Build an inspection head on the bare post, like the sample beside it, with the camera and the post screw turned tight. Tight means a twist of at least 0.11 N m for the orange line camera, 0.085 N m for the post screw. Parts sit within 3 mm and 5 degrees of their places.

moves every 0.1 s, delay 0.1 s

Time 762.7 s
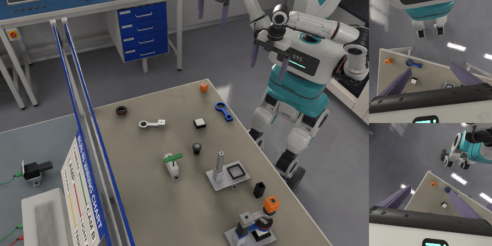C546 R533687596500600500573500432128e569655652 L590705523500600500573500432128e660651502

hold
R500498500 L500497500
R500491500e500491500 L500491500e500491500
R500483500e500482500 L500483500e500482500
R500477500e500478499 L500477500e500478500
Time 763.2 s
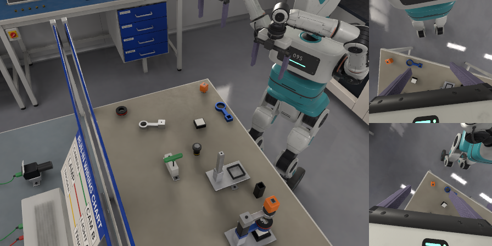C546 R533683596500600500573500432128e569651652 L590701523500600500573500432128e660648502

R500474500e501477498 L500474500e499479501
R500476500e501478498 L500476500e500479501
R500480500e500480500 L500480500e500480500
R500481500e500481500 L500481500e500480500
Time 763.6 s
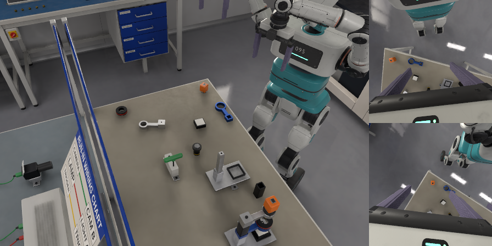C546 R533672596500600500573500432128e569641651 L590690523500600500573500432128e660638502

R500483500e499481501 L500483500e500480499
R500489500e499485504 L500489500e501483498
hold
hold
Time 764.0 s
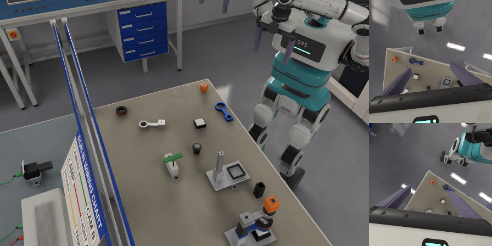C546 R533667596500600500573500432128e569635652 L590685523500600500573500432128e660631502

hold
hold
hold
hold
R499500501500501500500
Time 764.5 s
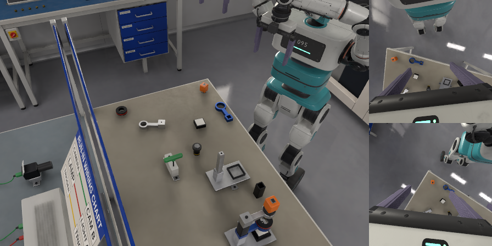C546 R533667596500600500573500432128e569635652 L590685523500600500573500432128e660632502

R498501503499502500500
R497502506498503501500
R496502508497504501500
R495503510496506501500
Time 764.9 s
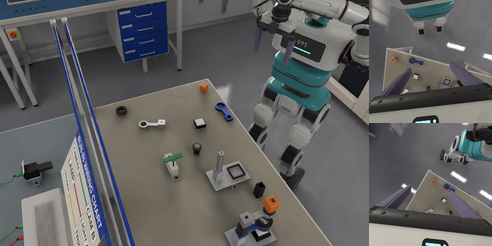C546 R532668599499600497570499429128e569637655 L590685523500600500573500432128e660632502

R494505512496507501500e503509515
R493506513495508500500e503510516
R492508513494508500500e502514518
R491510513493509500500e501517520
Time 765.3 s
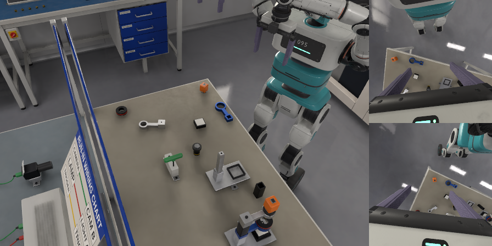C546 R529671604497599489561493421128e570642662 L590685523500600500573500432128e660632502

R491512513493510500500e501520520
R492514511492510500500e500522520
R491516508492509499500
R491517506491509499500
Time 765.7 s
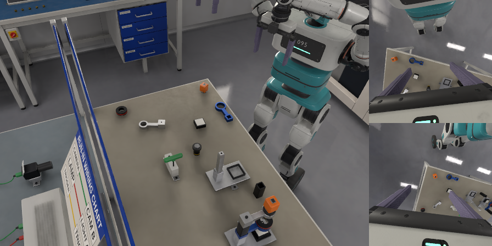C546 R525677609495597477549482415128e570652671 L590685523500600500573500432128e660632502

R491519502491509499500
R493520497491508498500
R493520491490507498500
R494519485490506498500e488534507
